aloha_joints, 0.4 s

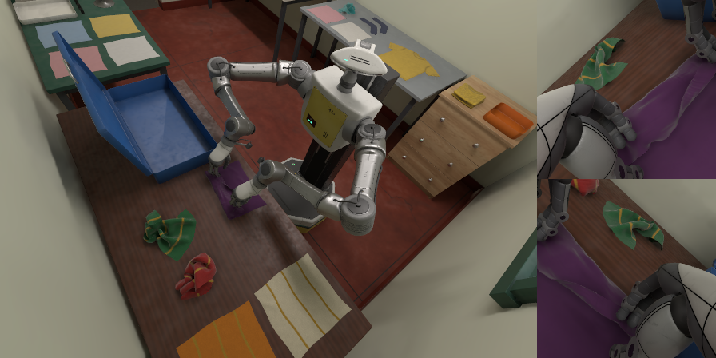R joints 71 54 -79 125 42 -74 84, 609 -97 818, -2 0 -100, 98 19 -2, 29, tips 15 28 134, 26 73 135, 7 74 135, -11 43 71. L joints 85 55 -95 125 42 -65 93, 609 88 819, -2 0 -100, -98 19 2, 29, tips 15 -28 134, 25 -74 135, 7 -73 135, -11 -43 71. Torso joints 579. Base. Camera 905 474 1776, -40 -36 -84, -81 58 14
[1.475, 0.952, -1.665, 2.183, 0.739, -1.135, 1.629, 0.28, 0.015, -0.028, 0.134, 0.025, -0.074, 0.135, 0.007, -0.073, 0.135, -0.011, -0.043, 0.071, 1.243, 0.939, -1.384, 2.187, 0.729, -1.286, 1.460, 0.28, 0.015, 0.028, 0.134, 0.026, 0.073, 0.135, 0.007, 0.074, 0.135, -0.011, 0.043, 0.071, 0.579, 0.000, 0.000, 0.000]

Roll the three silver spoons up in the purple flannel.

[1.535, 0.926, -1.660, 2.130, 0.972, -1.125, 1.547, 0.28, 0.015, -0.028, 0.134, 0.025, -0.073, 0.135, 0.007, -0.074, 0.135, -0.011, -0.043, 0.071, 1.297, 0.916, -1.367, 2.137, 0.939, -1.318, 1.408, 0.28, 0.014, 0.028, 0.134, 0.025, 0.072, 0.135, 0.007, 0.074, 0.135, -0.011, 0.043, 0.071, 0.579, 0.000, 0.000, 0.000]
